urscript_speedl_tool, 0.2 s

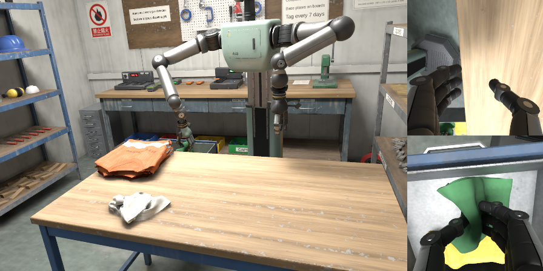R -162 702 1794, 5 99 13, 94 0 -33, 17, tips 0 -17 144, 23 15 146, 0 18 146, -23 15 145. L 313 485 1385, 0 100 0, -41 0 -91, 46, tips 0 33 145, 23 -31 147, 0 -31 147, -23 -31 147. Base. Camera 1449, -3 33 94, 100 8 0

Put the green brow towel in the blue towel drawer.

speedl(in_tool([-0.008, -0.083, 0.067, -0.01, 0.05, 0.00]), a=5) # right
rq_move(250) # right
set_thumb([0.000, 0.000, 0.000]) # right
set_index([0.000, 0.000, 0.000]) # right
set_middle([0.000, 0.000, 0.000]) # right
set_ring([0.000, 0.000, 0.000]) # right
speedl(in_tool([0.000, 0.000, 0.000, 0.00, 0.00, 0.00]), a=5) # left
rq_move(164) # left
set_thumb([0.000, 0.000, 0.000]) # left
set_index([0.000, 0.000, 0.000]) # left
set_middle([0.000, 0.000, 0.000]) # left
set_ring([0.000, 0.000, 0.000]) # left
set_base([0.000, 0.000, 0.00])
